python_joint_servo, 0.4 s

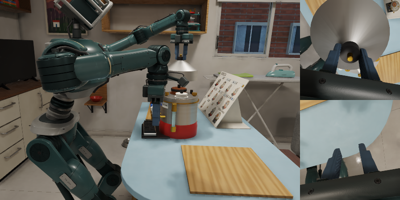R joints 99 77 -90 119 -85 96 -129, 370 -342 191, 0 -1 -100, -15 -99 1, 34. L joints 117 26 -93 68 110 -107 -84, 524 164 369, 0 0 -100, 79 -62 0, 35. Torso joints 336. Base. Camera 325 -1038 428, 3 97 -24, 100 -3 2
right.servo_j([1.725, 1.348, -1.578, 2.084, -1.476, 1.683, -2.247])
right.gripper.move(0.034)
left.servo_j([2.045, 0.456, -1.625, 1.182, 1.915, -1.873, -1.471])
left.gripper.move(0.035)
torso.move(0.336)
base.move(0.000, 0.000, 0.000)

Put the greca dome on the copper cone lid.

right.servo_j([1.725, 1.348, -1.578, 2.084, -1.475, 1.684, -2.247])
left.servo_j([2.122, 0.180, -1.638, 0.994, 2.020, -1.887, -1.369])
left.gripper.move(0.026)
